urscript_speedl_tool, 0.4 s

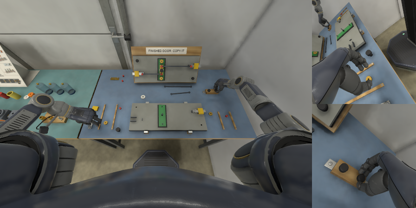R 471 658 505, 0 100 0, 0 0 100, 18, tips 15 30 125, 24 63 126, 7 64 125, -10 40 66, -21 39 60. L -359 584 203, 0 100 0, -100 0 0, 32, tips 15 -24 124, 24 -70 125, 6 -70 125, -10 -40 66, -22 -39 60. Base. Head 0 60. Camera 692, 0 87 50, 100 0 0

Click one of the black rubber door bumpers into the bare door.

speedl(in_tool([0.000, 0.000, 0.000, 0.00, 0.00, 0.00]), a=5) # right
rq_move(251) # right
set_thumb([0.001, 0.015, -0.005]) # right
set_index([-0.001, -0.006, -0.002]) # right
set_middle([-0.002, -0.006, -0.003]) # right
set_ring([0.000, 0.000, -0.005]) # right
set_little([-0.001, 0.000, -0.004]) # right
speedl(in_tool([0.000, 0.000, 0.000, 0.00, 0.00, 0.00]), a=5) # left
rq_move(170) # left
set_thumb([0.000, 0.000, 0.000]) # left
set_index([0.000, 0.000, 0.000]) # left
set_middle([0.000, 0.000, 0.000]) # left
set_ring([0.000, 0.000, 0.000]) # left
set_little([0.000, 0.000, 0.000]) # left
set_base([0.000, 0.000, 0.000])
set_head([0.00, 0.00])
